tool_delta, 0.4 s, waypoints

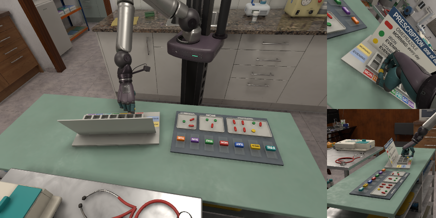R -169 558 577, 0 100 0, 10 0 -100, 4, tips 17 32 106, 18 59 108, 7 43 69, -10 41 62, -22 40 56. Base. Camera 1414, -3 69 72, 100 4 0

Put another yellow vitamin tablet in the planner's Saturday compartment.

R369477501500500510498t500501500i500498499m500500500r500500500l500500500 B500500500
